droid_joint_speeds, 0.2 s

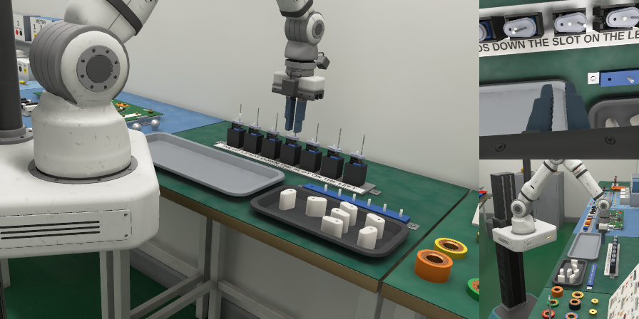R joints -28 34 107 0 40 -7, 515 246 927, 0 0 -100, 58 -81 0, 13. Torso joints 528. Base. Camera 97 -739 1212, 27 90 -33, 96 -26 7

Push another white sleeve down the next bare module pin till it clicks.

[0.43, 0.14, 0.11, 0.00, -0.26, -0.42, 0.88, 0.000, 0.000, 0.000, 0.00]
